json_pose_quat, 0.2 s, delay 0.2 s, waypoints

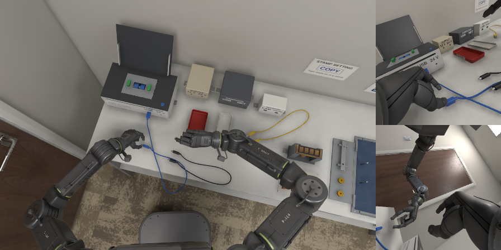R 480 -65 187, 38 79 -49, -32 61 73, 18, tips 12 18 104, 13 61 106, 5 36 62, -8 34 56, -18 32 50. L 501 103 60, -9 -37 -92, -93 35 -5, 10, tips 12 -23 105, 13 -56 105, 6 -37 62, -8 -33 56, -18 -33 50. Base. Camera 218 -74 1159, 31 -2 -95, -4 -100 1
{"right": {"position": [0.480, -0.065, 0.187], "rotation": [0.249, -0.057, 0.861, 0.441], "gripper": 0.018, "thumb": [0.012, 0.018, 0.104], "index": [0.013, 0.061, 0.106], "middle": [0.005, 0.036, 0.062], "ring": [-0.008, 0.034, 0.056], "little": [-0.018, 0.032, 0.050]}, "left": {"position": [0.501, 0.103, 0.060], "rotation": [0.147, 0.554, -0.809, 0.129], "gripper": 0.010, "thumb": [0.012, -0.023, 0.105], "index": [0.013, -0.056, 0.105], "middle": [0.006, -0.037, 0.062], "ring": [-0.008, -0.033, 0.056], "little": [-0.018, -0.033, 0.050]}, "base": [0.000, 0.000, 0.000]}

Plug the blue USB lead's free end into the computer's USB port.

{"right": {"rotation": [0.248, -0.056, 0.862, 0.438], "thumb": [0.012, 0.018, 0.105], "index": [0.012, 0.061, 0.106], "ring": [-0.008, 0.033, 0.055]}, "left": {"position": [0.501, 0.104, 0.045], "gripper": 0.011, "thumb": [0.013, -0.023, 0.105], "little": [-0.017, -0.033, 0.049]}}
